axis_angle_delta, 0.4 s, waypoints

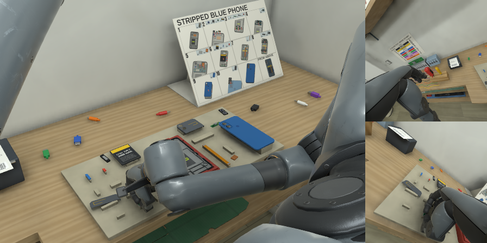R 482 -117 22, -1 0 -100, 80 -60 -1, 0, tips 17 37 107, 25 54 109, 6 44 74, -13 40 66. L 517 194 447, 0 0 -100, -100 0 0, 96, tips 17 13 122, 29 -106 123, 6 -107 125, -18 -107 121. Base. Camera 125 413 662, 36 -76 -55, -90 -43 1

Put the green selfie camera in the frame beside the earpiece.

right position: 0.1 -0.2 0.7; thumb: 0.0 0.3 -0.1; index: 0.0 -0.3 -0.2; middle: 0.0 0.0 -0.5; ring: 0.0 0.0 -0.4
left position: 0.0 0.0 0.0
base: 0.0 0.0 0.0
